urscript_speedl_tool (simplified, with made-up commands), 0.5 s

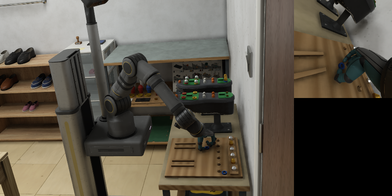R 174 781 1276, 2 100 1, 86 -2 51, 15, tips 14 20 91, 14 59 92, 5 36 62. Base. Camera 790, -4 38 92, 99 11 0

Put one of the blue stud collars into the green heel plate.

speedl(in_tool([0.000, 0.000, 0.002, 0.00, 0.00, 0.00]), a=5)
rq_move(230)
set_thumb([0.000, 0.010, 0.000])
set_index([0.002, -0.013, -0.001])
set_middle([0.000, 0.000, 0.000])
set_base([0.000, 0.000, 0.000])
